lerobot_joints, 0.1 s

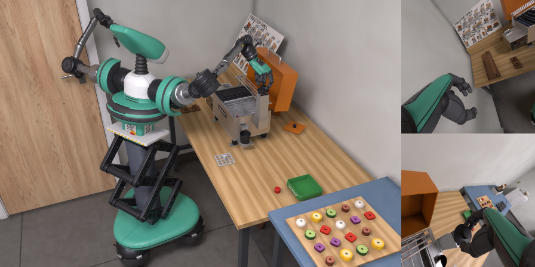R joints 43 131 -16 110 93 -102 92, 312 -547 381, 0 0 -100, -8 -100 0, 34, tips 14 22 125, 23 71 125, 7 71 125, -10 40 64, -21 39 58. L joints 138 99 -70 121 113 -104 11, 307 368 401, 0 0 -100, -94 34 0, 35, tips 15 -22 124, 24 -72 126, 6 -72 125, -10 -41 66, -22 -39 60. Torso joints 205. Base. Camera -1174 -1254 1265, 66 48 -58, 57 -82 -4
{"right_j1.pos": 43.1, "right_j2.pos": 131.5, "right_j3.pos": -16.5, "right_j4.pos": 109.8, "right_j5.pos": 92.9, "right_j6.pos": -101.7, "right_j7.pos": 92.5, "right_grip.pos": 35, "right_thumb_x.pos": 14.4, "right_thumb_y.pos": 22.4, "right_thumb_z.pos": 124.5, "right_index_x.pos": 23.4, "right_index_y.pos": 71.3, "right_index_z.pos": 125.4, "right_middle_x.pos": 6.6, "right_middle_y.pos": 71.4, "right_middle_z.pos": 125.5, "right_ring_x.pos": -9.7, "right_ring_y.pos": 40.4, "right_ring_z.pos": 64.4, "right_little_x.pos": -21.3, "right_little_y.pos": 39.2, "right_little_z.pos": 58.3, "left_j1.pos": 137.5, "left_j2.pos": 99.4, "left_j3.pos": -70.2, "left_j4.pos": 121.0, "left_j5.pos": 112.8, "left_j6.pos": -104.0, "left_j7.pos": 10.9, "left_grip.pos": 37, "left_thumb_x.pos": 15.3, "left_thumb_y.pos": -21.6, "left_thumb_z.pos": 124.3, "left_index_x.pos": 23.8, "left_index_y.pos": -71.9, "left_index_z.pos": 125.7, "left_middle_x.pos": 6.3, "left_middle_y.pos": -71.8, "left_middle_z.pos": 125.4, "left_ring_x.pos": -10.2, "left_ring_y.pos": -40.6, "left_ring_z.pos": 66.3, "left_little_x.pos": -21.6, "left_little_y.pos": -38.7, "left_little_z.pos": 59.5, "t1.pos": 205.0, "forward.pos": 0.0, "left.pos": 0.0, "turn_left.pos": 0.0}

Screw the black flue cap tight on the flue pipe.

{"right_j1.pos": 59.6, "right_j2.pos": 129.1, "right_j3.pos": -25.8, "right_j4.pos": 114.0, "right_j5.pos": 91.1, "right_j6.pos": -91.2, "right_j7.pos": 65.9, "right_grip.pos": 35, "right_thumb_x.pos": 14.5, "right_thumb_y.pos": 22.3, "right_thumb_z.pos": 124.5, "right_index_x.pos": 23.4, "right_index_y.pos": 71.4, "right_index_z.pos": 125.4, "right_middle_x.pos": 6.6, "right_middle_y.pos": 71.6, "right_middle_z.pos": 125.1, "right_ring_x.pos": -9.7, "right_ring_y.pos": 40.5, "right_ring_z.pos": 65.1, "right_little_x.pos": -21.2, "right_little_y.pos": 39.1, "right_little_z.pos": 59.4, "left_j1.pos": 137.4, "left_j2.pos": 99.3, "left_j3.pos": -70.3, "left_j4.pos": 121.0, "left_j5.pos": 112.6, "left_j6.pos": -103.9, "left_j7.pos": 10.9, "left_grip.pos": 37, "left_thumb_x.pos": 15.4, "left_thumb_y.pos": -20.9, "left_thumb_z.pos": 124.4, "left_index_x.pos": 23.7, "left_index_y.pos": -72.0, "left_index_z.pos": 125.7, "left_middle_x.pos": 6.3, "left_middle_y.pos": -71.9, "left_middle_z.pos": 125.3, "left_ring_x.pos": -10.2, "left_ring_y.pos": -40.7, "left_ring_z.pos": 65.8, "left_little_x.pos": -21.3, "left_little_y.pos": -38.7, "left_little_z.pos": 59.6, "t1.pos": 205.3, "forward.pos": -0.2, "left.pos": -0.1, "turn_left.pos": 0.0}
